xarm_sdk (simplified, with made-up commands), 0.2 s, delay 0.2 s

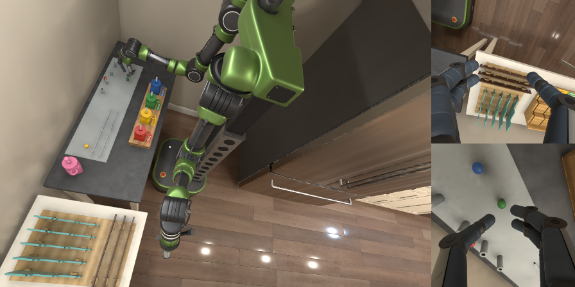R 545 -255 922, -6 3 -100, -90 43 7, 22, tips 0 -20 146, 12 19 147, -12 19 147. L 117 631 1151, 0 0 -100, -22 97 0, 70, tips 0 44 146, 12 -43 147, -12 -43 147. Base. Camera 213 655 2012, -24 -46 -85, -94 -13 33
right.set_servo_cartesian([544.7, -255.5, 922.4, 176.1, -0.2, -115.4])
right.set_gripper_position(151)
right.move_thumb(0.0, -20.4, 145.7)
right.move_index(11.5, 19.0, 146.9)
right.move_middle(-11.5, 19.1, 146.8)
left.set_servo_cartesian([116.7, 631.3, 1151.3, 179.8, 0.0, -167.1])
left.set_gripper_position(470)
left.move_thumb(0.0, 43.9, 145.7)
left.move_index(11.5, -42.9, 146.6)
left.move_middle(-11.5, -42.9, 146.6)
base.move(0.0, 0.0, 0.0)

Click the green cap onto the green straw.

right.set_servo_cartesian([544.7, -254.5, 909.9, 176.4, -0.2, -115.3])
right.move_thumb(0.0, -20.3, 145.7)
right.move_index(11.5, 18.9, 146.9)
right.move_middle(-11.5, 19.0, 146.8)
left.set_servo_cartesian([117.1, 631.1, 1151.3, 179.8, 0.0, -167.1])
left.set_gripper_position(472)
left.move_thumb(0.0, 44.1, 145.9)
left.move_index(11.5, -43.3, 146.6)
left.move_middle(-11.5, -43.3, 146.6)
base.move(-0.1, 0.1, 0.0)
